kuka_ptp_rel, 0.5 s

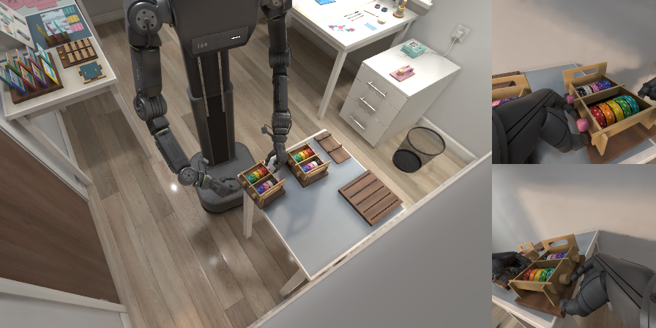R joints 5 17 -23 61 106 -45 -38, 420 -70 41, -20 85 -50, 97 23 0, 21, tips 12 16 104, 13 62 105, 6 36 62, -8 34 56, -18 33 50. L joints -11 17 -24 92 14 -26 46, 409 86 42, 11 -57 -82, -98 -19 0, 20, tips 13 -17 104, 13 -62 105, 5 -37 62, -8 -34 56, -18 -33 50. Torso joints 918. Base. Camera 903 -245 986, -49 22 -84, 39 92 1

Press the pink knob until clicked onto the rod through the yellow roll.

R: PTP_REL {A1 -0.08, A2 -0.05, A3 -0.02, A4 0.11, A5 -0.08, A6 0.08, A7 0.06}
R: GRIP(20.8)
L: PTP_REL {A1 -3.09, A2 1.31, A3 0.39, A4 2.52, A5 -0.10, A6 0.65, A7 -0.08}
L: GRIP(21.4)
